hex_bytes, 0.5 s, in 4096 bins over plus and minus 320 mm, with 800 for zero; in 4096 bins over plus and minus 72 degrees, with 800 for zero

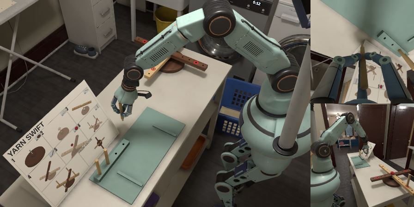R -142 1043 859, -25 97 -3, -41 -13 -90, 7, tips 0 -10 146, 11 7 146, -11 5 146. Base. Camera 1182, 0 76 65, 100 0 0

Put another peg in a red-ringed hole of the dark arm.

70551F78C8567E7935EB380080080080B7F9805807802800800800800
